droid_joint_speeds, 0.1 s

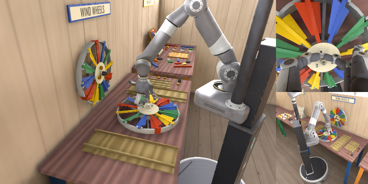R joints -31 30 8 118 -23 40 116, 440 268 883, 1 -6 -100, 21 -98 7, 10, tips 0 -19 158, 30 107 171, 0 14 160, -30 102 173. Torso joints 769. Base. Camera -291 1059 1520, 63 -63 -46, -70 -71 2

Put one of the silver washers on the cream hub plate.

[-0.02, 0.02, -0.01, -0.01, 0.00, -0.01, 0.02, 1.00, 0.000, 0.000, 0.000, 0.000, 0.000, 0.000, 0.000, 0.000, 0.000, 0.000, 0.000, 0.000, 0.000, 0.000, 0.000, 0.00]
